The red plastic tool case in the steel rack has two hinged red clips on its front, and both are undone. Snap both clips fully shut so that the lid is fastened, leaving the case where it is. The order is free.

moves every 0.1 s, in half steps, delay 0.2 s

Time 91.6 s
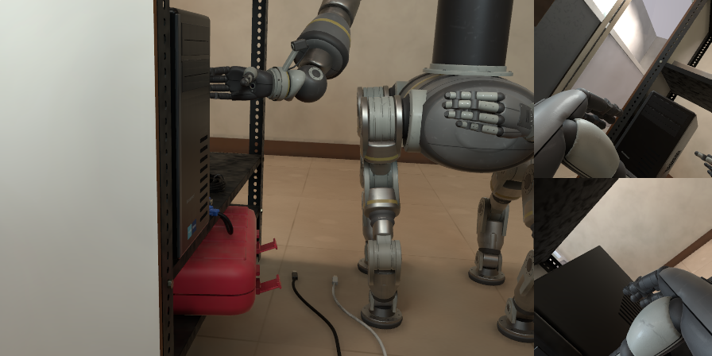C514 R480514492455505411411493545081t513490603i518589604m503590605r489590602l476588586e546463570 L574520460410507544544529585081t513510603i518411604m503411605r489410602l476412586e670481501

hold
R509504500508494506500 L501498498
R525512499519486516500 L503496495
R542522496531476528500 L502490490
R554528494542468538500 L504486486
R558530494549464541500 L507482481
R557532492549464541500 L509480477
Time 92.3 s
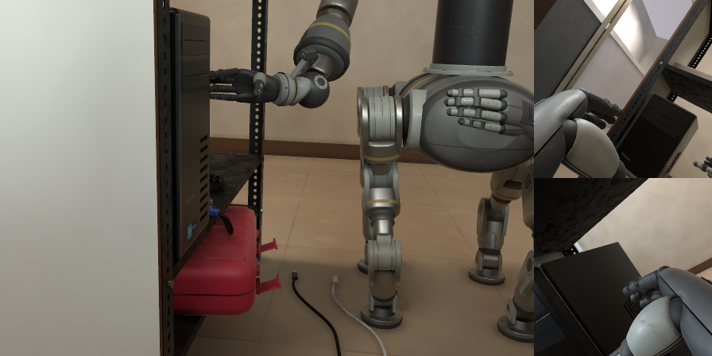C514 R487518491465514407409473530081t513490603i518589604m503590605r489590602l476588586e544462571 L575519459410507544544529585081t513510603i518411604m503411605r489410602l476412586e671481501

R553532492549464541500 L508478475
R550532493549464541500 L507478477
R546532491549462541500 L508478479
R545534488549462541500 L507480481
R541534488549464541500 L506486483
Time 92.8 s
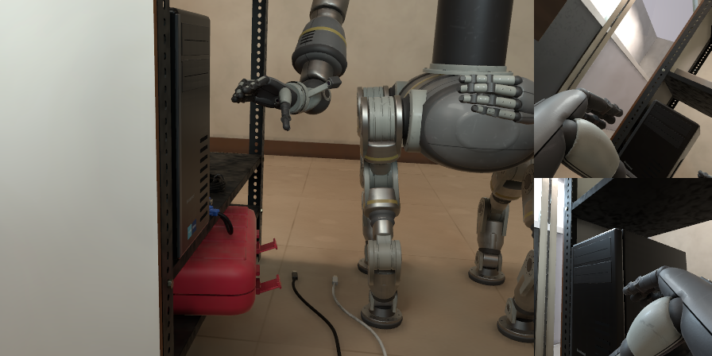C514 R502527489484546413425437480081t513490603i518589604m503590605r489590602l476588586e539459572 L577513453410507544544529585081t513510603i518411604m503411605r489410602l476412586e675480498

R540534490549464541500 L503490488
R535534488548464543500 L501494494
R532534489548462543500
R529536490549462541500
R526536488547462540500
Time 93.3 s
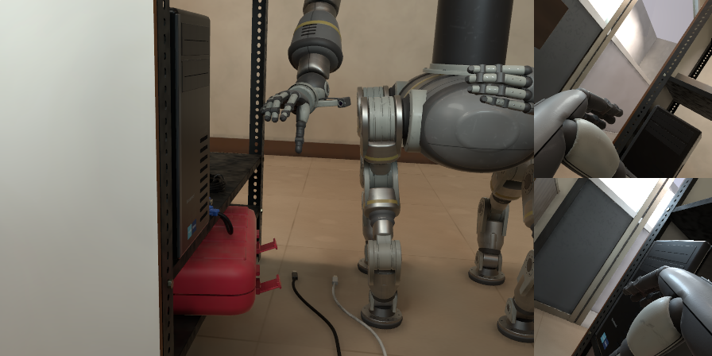C514 R514539487485578439472437427081t513490603i518589604m503590605r489590602l476588586e534456574 L578510450410507544544529585081t513510603i518411604m503411605r489410602l476412586e677479495

R524536487546462542500
R521536488546460542500
R519538489547460540500
R515538487548462538500
R512538488548462538500
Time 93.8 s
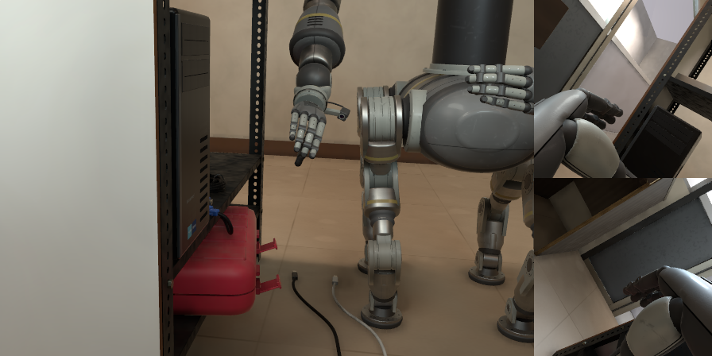C514 R519548485470589465518469407081t513490603i518589604m503590605r489590602l476588586e534457573 L578510450410507544544529585081t513510603i518411604m503411605r489410602l476412586e677479495

R510538489546460538500
R509540491546460538500
R507540490549460537500e514536456
R504540491551460537500e509536449
R502542490552460536500e487532439
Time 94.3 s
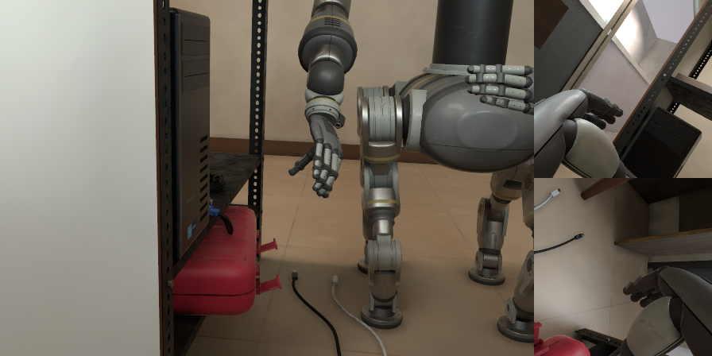C514 R521559483444582489555527421081t513490603i518589604m503590605r489590602l476588586e539466564 L578510450410507544544529585081t513510603i518411604m503411605r489410602l476412586e677479496

R498542490550460535500e461524428
R495542491550460535500e457522418
R492542494552462536500e468522409
R489542495553462534500e487526405
R489536495548468529500
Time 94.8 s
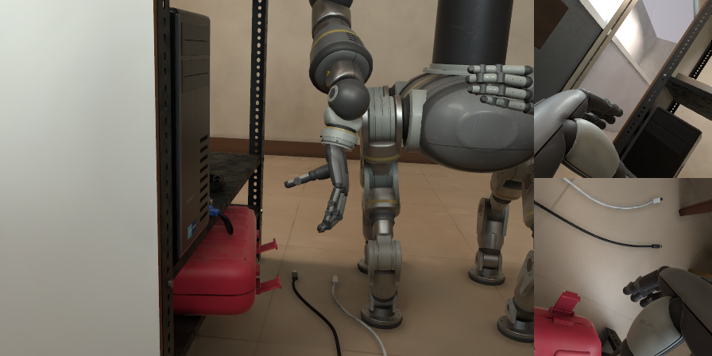C514 R520570481421561498559574468081t513490603i518589604m503590605r489590602l476588586e532473544 L578510450410507544544529585081t513510603i518411604m503411605r489410602l476412586e677479496

R492528494536476522500
R497516496523484513500
hold
R502502501
hold
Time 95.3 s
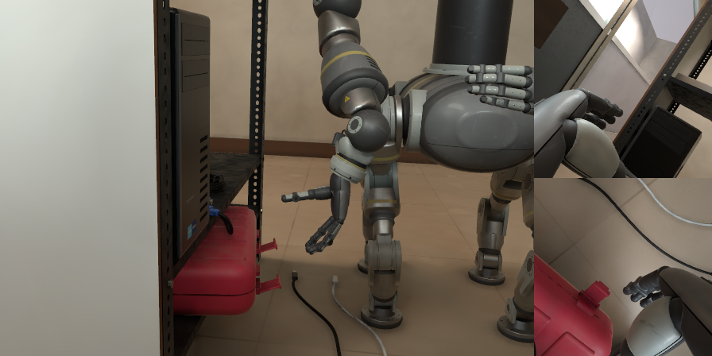C514 R517575480412547496547588502081t513490603i518589604m503590605r489590602l476588586e535477529 L578510450410507544544529585081t513510603i518411604m503411605r489410602l476412586e677479496

hold
R500508504 L501508503e504504495
R501524512503500499500e496518500 L502526505503500499500e512516484
R502540514e492532498 L502544505e519530474
R502546505e494540495 L499548502e519536469
R500544496e495540491 L498542499e515536469
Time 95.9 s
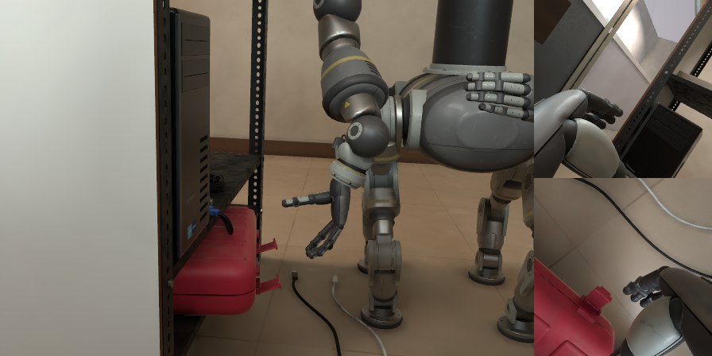C514 R517579482412547497547588503081t513490603i518589604m503590605r489590602l476588586e535479529 L578514451410507544544528585081t513510603i518411604m503411605r489410602l476412586e678480494

R498534490e494536493 L500532496e515534469
R496520485497500501500e491528496 L499518493497500501500e516524472
R498506486 L499504493e510508478
R499498493497500501500
hold
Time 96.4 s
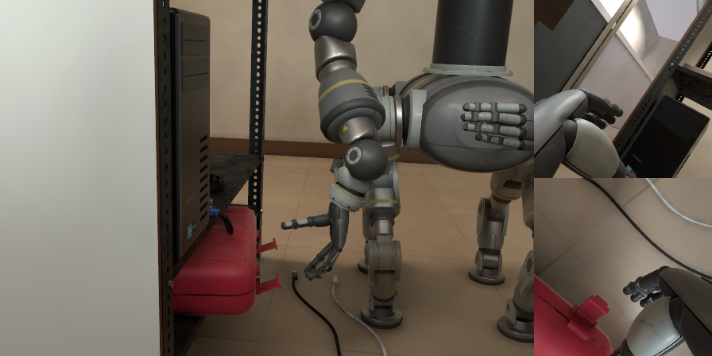C514 R517588480412547497547588502081t513490603i518589604m503590605r489590602l476588586e533488528 L578523450410507544544529585081t513510603i518411604m503411605r489410602l476412586e683489487

hold
hold
R490518506 L500500500
R478534514501500503500
R474540517500500504500
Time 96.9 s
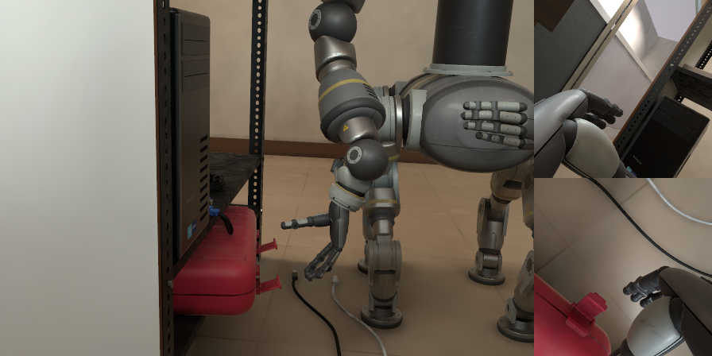C514 R517588480412547497547588502081t513490603i518589604m503590605r489590602l476588586e533488527 L578523450410507544544529585081t513510603i518411604m503411605r489410602l476412586e683489485

R475540515500500504500
R475538515500500504500
R472530513
R472516511
R473502505
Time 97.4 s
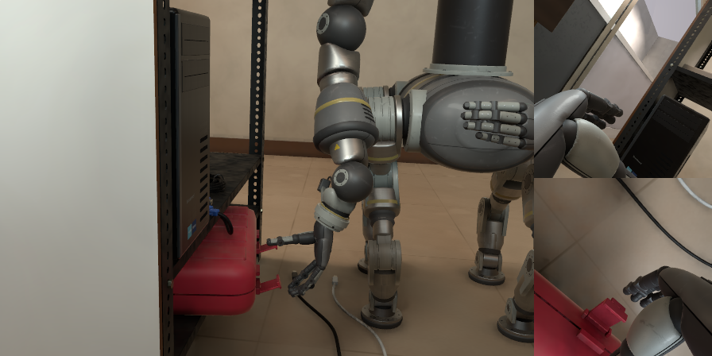C514 R510598484410543497543590502081t513490603i518589604m503590605r489590602l476588586e536491521 L578523450410507544544529585081t513510603i518411604m503411605r489410602l476412586e683489485

R479488503500500496500
R484474501501500489500
R482468500501500483500
R478468500501500479500
R465470499501500474500
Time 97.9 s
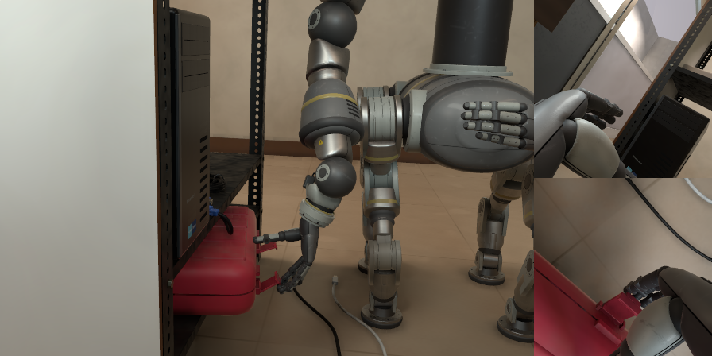C514 R504596485412548497548588502081t513490603i518590604m503590605r489590602l476588586e532489522 L578523450410507544544529585081t513510603i518411604m503411605r489410602l476412586e683489485

R456476499501500470500
R468494498501500465500i500498501
R487510498499500464500
R498510499500500476500
Ri500501500
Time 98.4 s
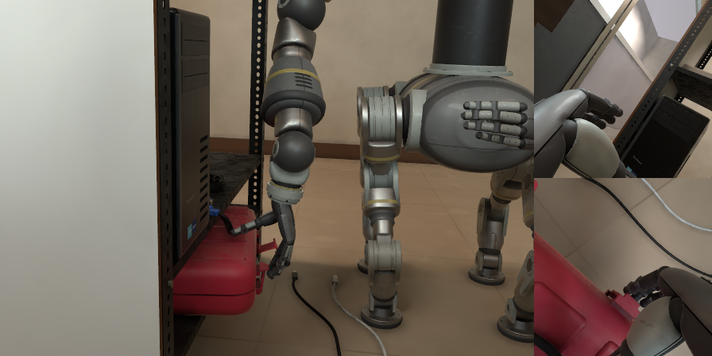C514 R497592484428570497570572503081t513490603i518589604m503590605r489590602l476588586e517481526 L578523450410507544544529585081t513510603i518411604m503411605r489410602l476412586e683489485

hold
R500500500t500501501i500498501m500498500r500498500l500499501
Rt500504501i500495501m500495500r500495500l500497502
Rt500505501m500495500r500495500
Rt500505501i500495500m500495500r500495500l500497502
Ri500501500m500495500r500495500l500496502
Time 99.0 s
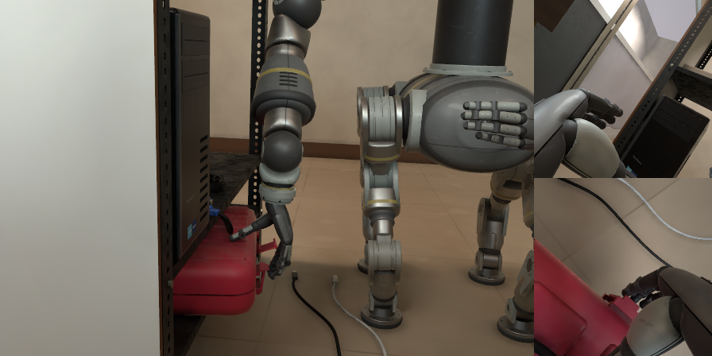C514 R497593484434575498575566503081t513492604i518585605m503586605r490586602l476586587e515480524 L578523450410507544544529585081t513510603i518411604m503411605r489410602l476412586e683489485

Rm500495500r500495500
Rm500495500r500495500l500497501
Rm500499500r500495500l500497501
Rt500502499r500495500l500499501
Rt500502499m500501500r500495500l500497501
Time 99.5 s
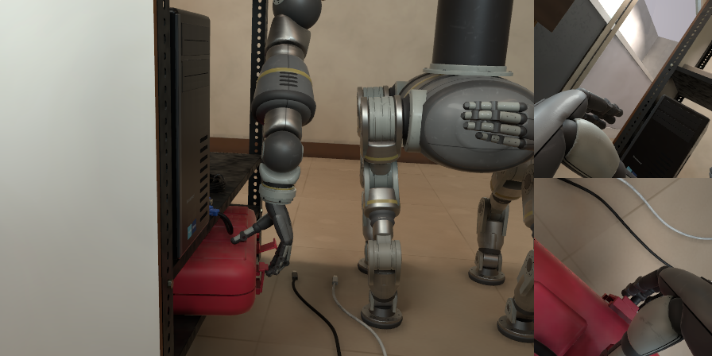C514 R497593484434575498575566503074t513496605i518585605m503580605r490579602l476581589e515480524 L578523450410507544544529585081t513510603i518411604m503411605r489410602l476412586e683489485

Rt500504500r500495500l501494502
Rt500505500r499500500l501491502
Rt500505500r500501500l500492501
Rt500505500l500494500
Rt500507501i500496501m500497500r500503500l500508498
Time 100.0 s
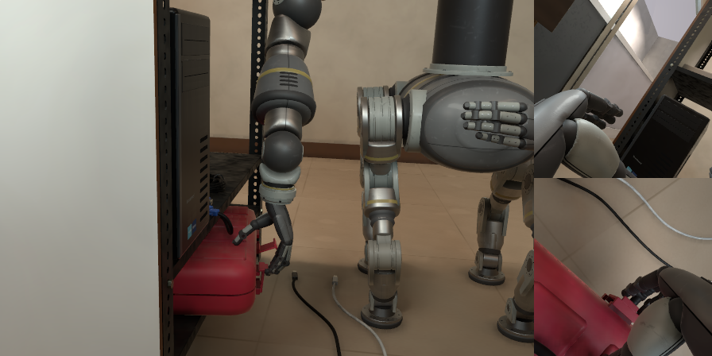C514 R497593484434575498575566503070t513501605i518585605m503581605r489575602l477572592e515480524 L578523450410507544544529585081t513510603i518411604m503411605r489410602l476412586e683489485

Rr500502500
Rt500507500i500496501m500496500r500499500l500507499
Rt500509500r500499500
Rt500510500i500496501r500499500
Rt500511500i500495501m500496500r500499500
R500500500t501512500
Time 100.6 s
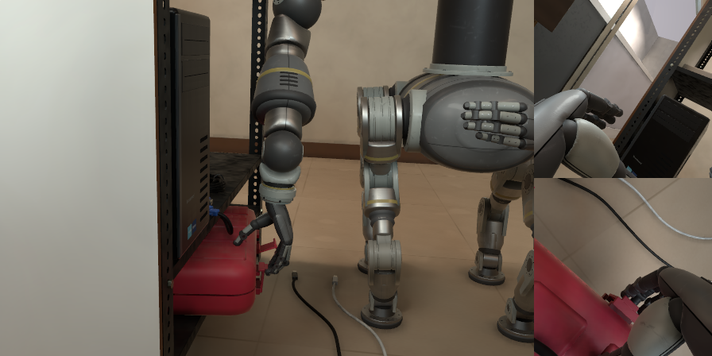C514 R497593484433575498574567503066t513503605i518583606m503580605r489576602l477578590e515480524 L578523450410507544544529585081t513510603i518411604m503411605r489410602l476412586e683489485

R500498500t501514500i500494501m500496500
Rt501515500m500495500r500499500
R500498500t501516500i500493501
R500498500
R500498500t501517499i500491501m500493500
Rt501518498
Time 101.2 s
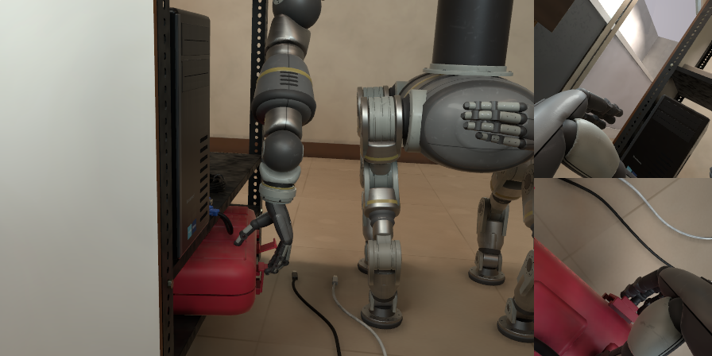C514 R497593484433574498574567503063t513505605i518582606m503580606r489575602l477578590e514480524 L578523450410507544544529585081t513510603i518411604m503411605r489410602l476412586e683489485

Rt501519498i499490501m500492499
Rt501520498
R502498501t501522497i500488501m500490499r500497500l500499501
Rt501523497i500487501m500490499l500498501
Rt502525496m500489499r500496500
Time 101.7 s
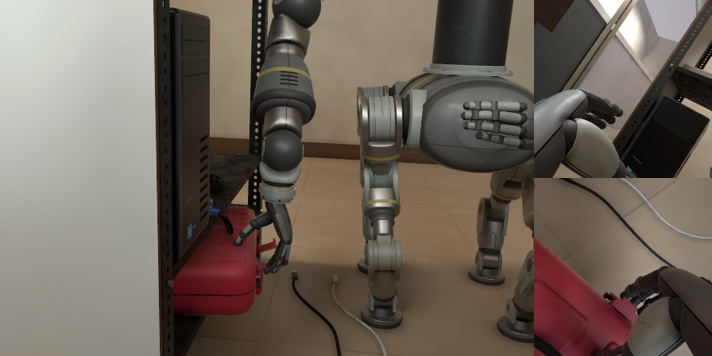C514 R497592484433574498574567503060t513507605i517580606m503579606r489575602l477578591e514480524 L578523450410507544544529585081t513510603i518411604m503411605r489410602l476412586e683489485

Rt502526496i500486501r500499500
Rt501520497i500490500m500492499
Rt500507500i500497501m500497500
R504498500498500499500t500499500i500501500m500501500r500501500l500501500
R511498501498500504500
R515498501500500509500t500499500i500501500m500501500r500502500l500502499
R526496501500500513500i500502500m500501500r500502500
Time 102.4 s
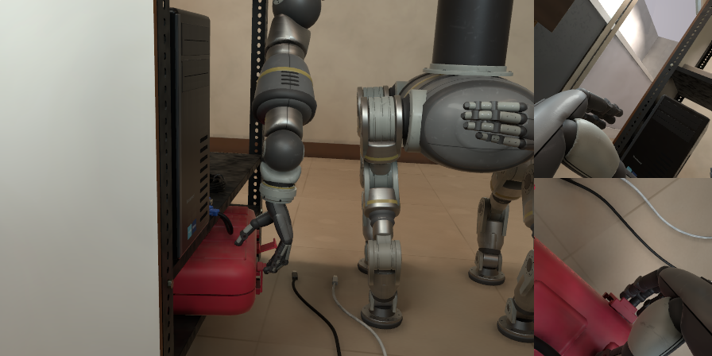C514 R497592484432574497574568503061t513506605i518580606m503579606r489573602l477576591e514480525 L578523450410507544544529585081t513510603i518411604m503411605r489410602l476412586e683489485

R535496506499500517500t500494500i500505499m500504500r500507500l500506498
R543498525500500518500t500489500i500506499m500507500r500510500
R545504550500500518500t500486499i500506499m500509500r500513500l499510496
R538508578499500517500t500490498r500507500l500507497
R529512598499500517500m500503499r500506500l500506497
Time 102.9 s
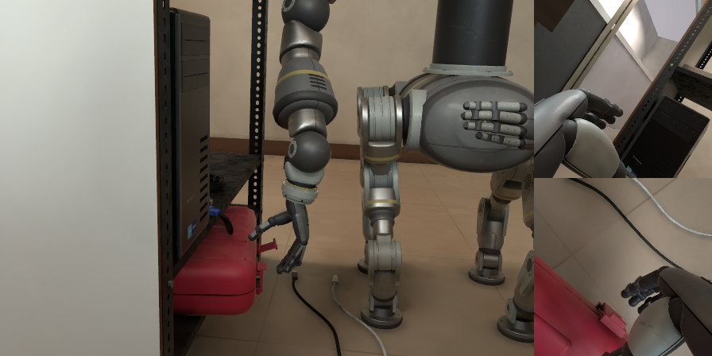C514 R505591487424565497565576503072t512500605i518585605m503584606r489580602l477579590e520482530 L578523450410507544544529585081t513510603i518411604m503411605r489410602l476412586e683489485

R517512608499500517500t500497499l500504498
R506512609500500518500
R499512610500500513500i500502499
R494512606499500511500
R494510588
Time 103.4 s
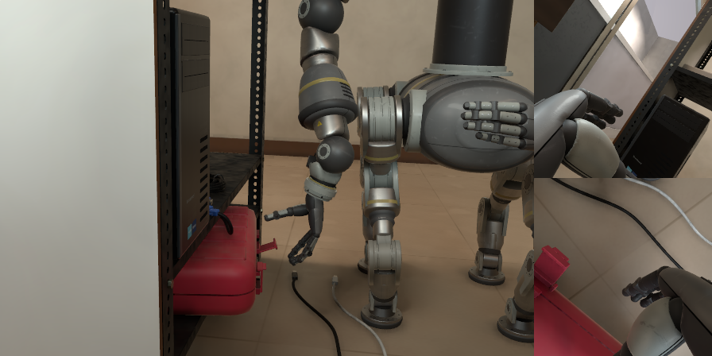C514 R511594512414552497552586502081t512490603i518587605m503590605r489590602l477587586e529482544 L578523450410507544544529585081t513510603i518411604m503411605r489410602l476412586e683489485

R492506563
R495504533
hold
R500500500
hold
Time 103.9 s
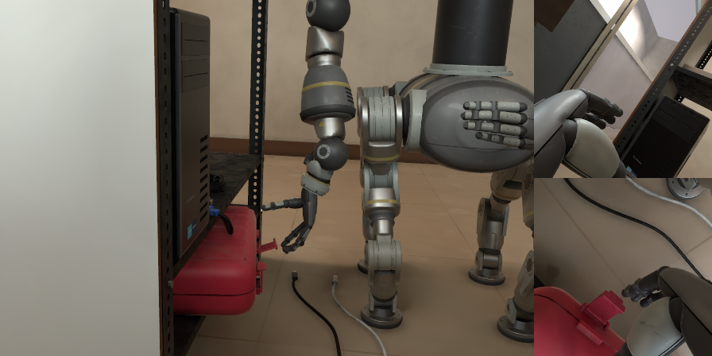C514 R509596532412548497548588502081t512489603i518585605m503590605r489591602l477588586e533480552 L578523450410507544544529585081t513510603i518411604m503411605r489410602l476412586e683489485

hold
hold
R500500500
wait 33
R496514509501498507500
R492528516501498512500
R487520514
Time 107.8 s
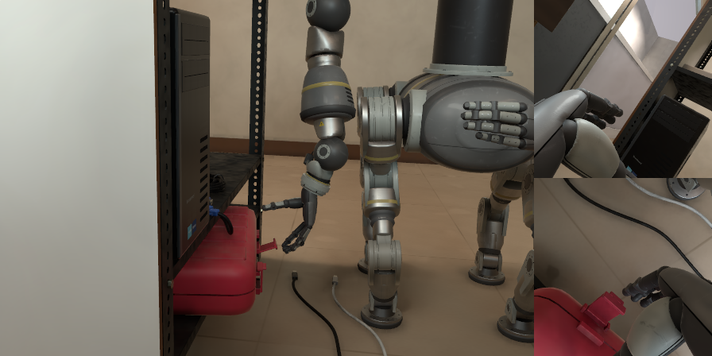C514 R508596532412547497547588502081t512489603i518587605m503590605r489591602l477588586e533480552 L578523450410507544544529585081t513510603i518411604m503411605r489410602l476412586e683489485

R478504505499500502500
R477486502500500496500
R485474499499500488500
R482466500500500482500
R476468500501500479500
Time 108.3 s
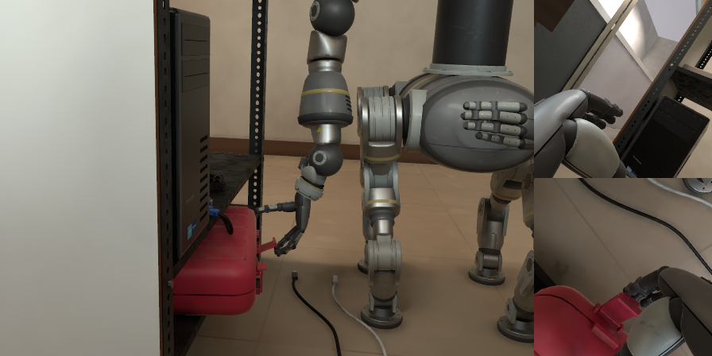C514 R504597534411545496545589502081t512489603i518589604m503590605r489591602l477588586e535482549 L578523450410507544544529585081t513510603i518411604m503411605r489410602l476412586e683489485

R465470499501500474500
R459476498502500468500
R470494497502500463500
R487508498501500465500i500501499
R495508502500500478500
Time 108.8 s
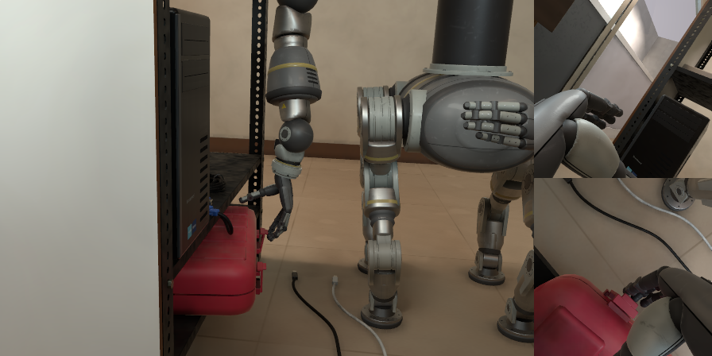C514 R497591534424565497565576503081t512489603i518589604m503590605r489590602l477588586e516470552 L578523450410507544544529585081t513510603i518411604m503411605r489410602l476412586e683489485

hold
hold
Rt500507501i500499500m500498500r500498500l500499501
Rt500510501i500496500m500494500r500495500l500497502
Rt500509501i500497500
R498500499t500507500i500504499m500494500r500496500l500497502
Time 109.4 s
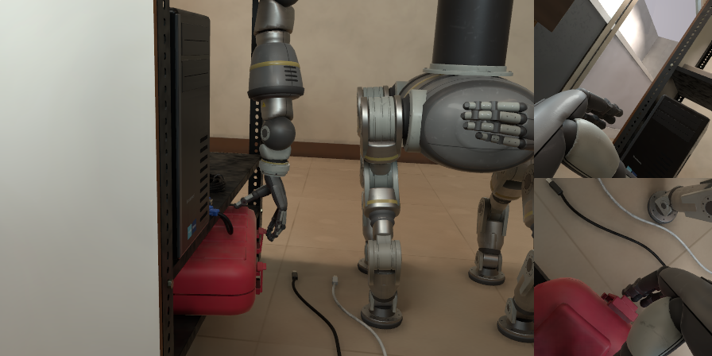C514 R496592534434575497575566503081t512491603i517585605m503589605r489590602l477587586e507468545 L578523450410507544544529585081t513510603i518411604m503411605r489410602l476412586e683489485

Rt500507500m500494500r500496500l500497502
Rt500506500i500504499m500494500r500496500l500497502
Rt500507500m500499500r500496500l500496502
Rt500503500r500497500l500498501
Rt501519499i500491502m500494500
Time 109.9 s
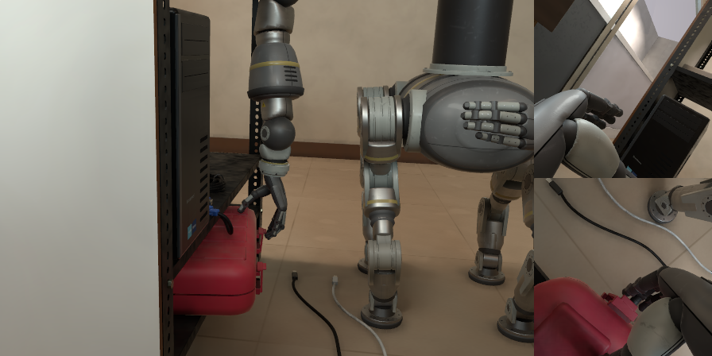C514 R496593534434575497575566503068t513503604i517587605m503582605r489582602l477582589e507468544 L578523450410507544544529585081t513510603i518411604m503411605r489410602l476412586e683489485

Rt502535493i500481503m500488500
Rt504545487i499476503m500484500r500499500
Rm500484499
Rt504544484i499476499m500481497r500497500l500497501
Ri500475499r500495500l500496502
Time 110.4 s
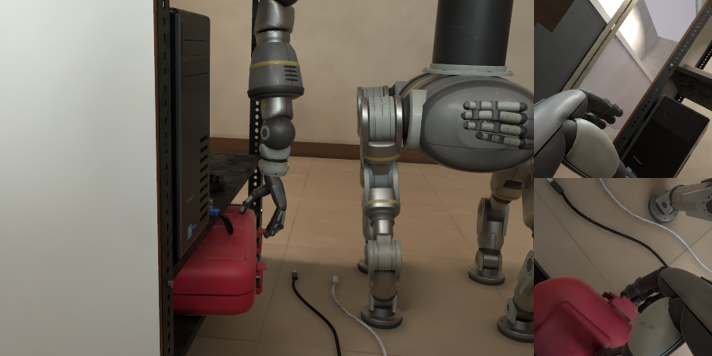C514 R496592534433574497574567504058t513510604i517581607m503580605r489579602l477580590e507467545 L578523450410507544544529585081t513510603i518411604m503411605r489410602l476412586e683489485

Ri500476499
Rt503534491i500483501m500486499r500499500
R504502500t501512499i500494501m500495500r500502500l500501500
R507502499500500496500t500499500i500500501m500501500r500503500l500503499
R513502500500500500500i500500501r500503500l500504499
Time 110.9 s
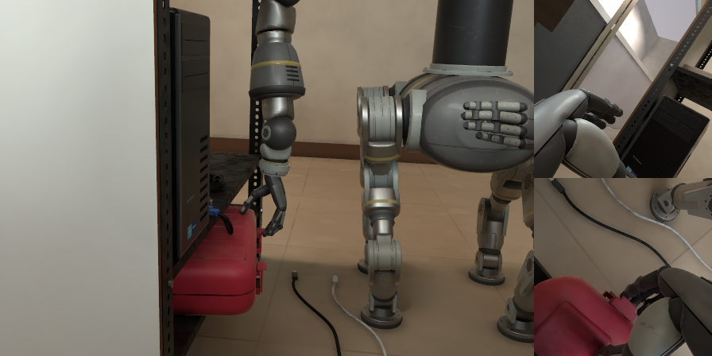C514 R496592534432573497573568503056t512511604i517580606m503579606r490575602l477575592e508468545 L578523450410507544544529585081t513510603i518411604m503411605r489410602l476412586e683489485

R520500501499500506500t500501500i500501500m500501500r500503500
R528496502500500513500t500501500m500502500l500502499
R534490503499500517500t500499500i500503499m500504500r500504500l500504498
R544484505498500513500t500494500i500506499m500507500r500507500l500506497
R549482508501500507500t500490500i500508498m500508500r500509500
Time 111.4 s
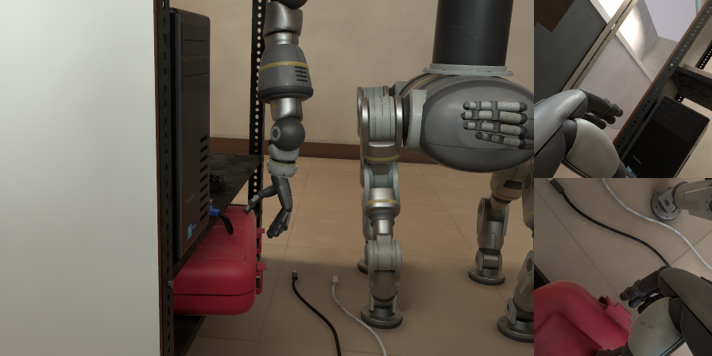C514 R500592534428570497570572503060t512508604i517580607m503580606r489579602l477578591e512469550 L578523450410507544544529585081t513510603i518411604m503411605r489410602l476412586e683489485

R548480505500500500500t500486499l499508496
R544480501501500494500t501486499i500504499r500504500l499508496
R531484499501500494500l499506497
R518490500500500496500t500496499l499504498
R509494500t500499500
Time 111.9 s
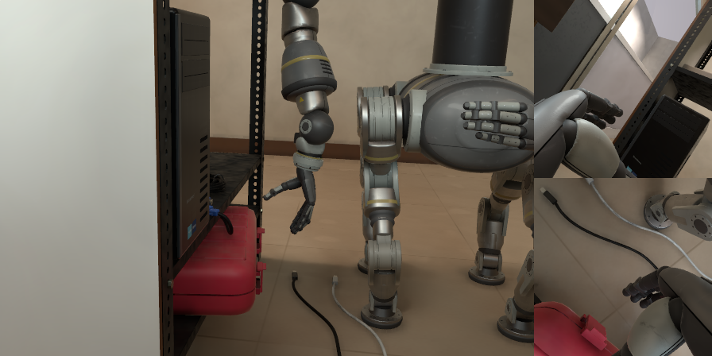C514 R512587535426567497567575503081t512493604i517588605m503589606r489589602l477584588e518468558 L578523450410507544544529585081t513510603i518411604m503411605r489410602l476412586e683489485

hold
hold
hold
hold
hold
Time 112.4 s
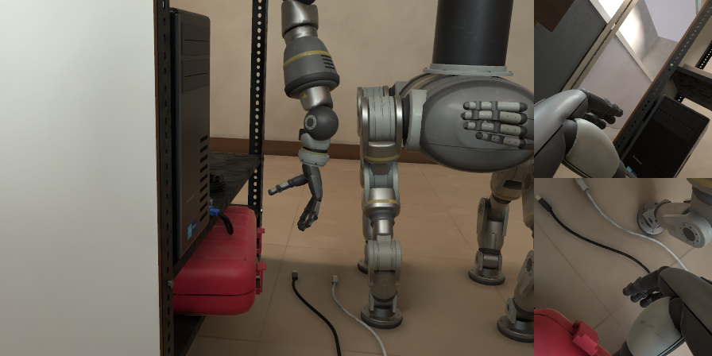C514 R514585535427568497568573503081t513489603i517588605m503590606r489590603l476588586e517466558 L578523450410507544544529585081t513510603i518411604m503411605r489410602l476412586e683489485

hold
hold
hold
hold
hold
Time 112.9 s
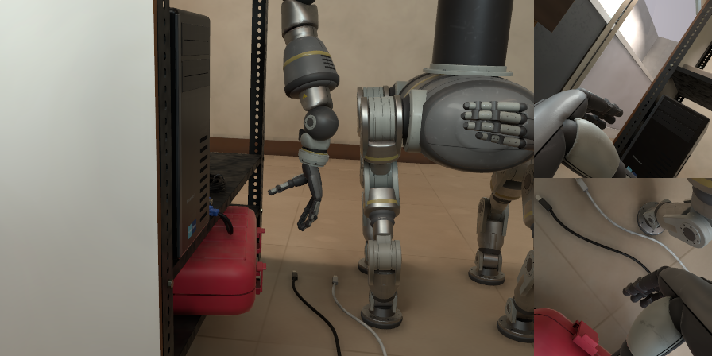C514 R514586535427568497568573503081t513489603i517588605m503590606r489590603l476588586e517466558 L578523450410507544544529585081t513510603i518411604m503411605r489410602l476412586e683489485

done
